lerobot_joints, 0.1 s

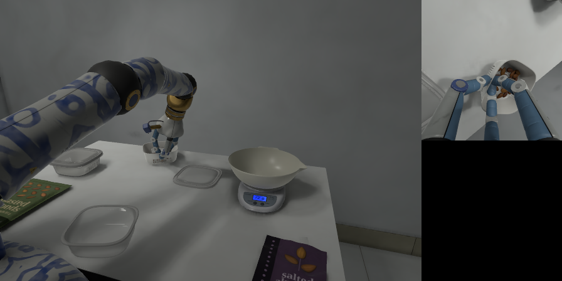R joints -75 64 26 42 0 72 -36, 24 657 42, -39 9 -92, -49 83 29, 0, tips 0 -11 146, 6 3 146, -6 3 146. Torso joints 374. Camera 441 -101 385, -29 90 -33, 95 31 0
{"j1.pos": -75.3, "j2.pos": 64.0, "j3.pos": 26.2, "j4.pos": 42.3, "j5.pos": -0.1, "j6.pos": 72.0, "j7.pos": -36.4, "grip.pos": 0, "thumb_x.pos": 0.0, "thumb_y.pos": -10.7, "thumb_z.pos": 145.9, "index_x.pos": 5.8, "index_y.pos": 3.2, "index_z.pos": 146.0, "middle_x.pos": -5.8, "middle_y.pos": 3.1, "middle_z.pos": 145.8, "t1.pos": 373.6}

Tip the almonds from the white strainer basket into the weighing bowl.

{"j1.pos": -75.2, "j2.pos": 63.6, "j3.pos": 26.2, "j4.pos": 42.5, "j5.pos": -0.1, "j6.pos": 72.3, "j7.pos": -36.3, "grip.pos": 4, "thumb_x.pos": 0.0, "thumb_y.pos": 3.5, "thumb_z.pos": 137.6, "index_x.pos": -13.4, "index_y.pos": -7.2, "index_z.pos": 131.9, "middle_x.pos": 12.5, "middle_y.pos": -7.3, "middle_z.pos": 131.8, "t1.pos": 373.7}
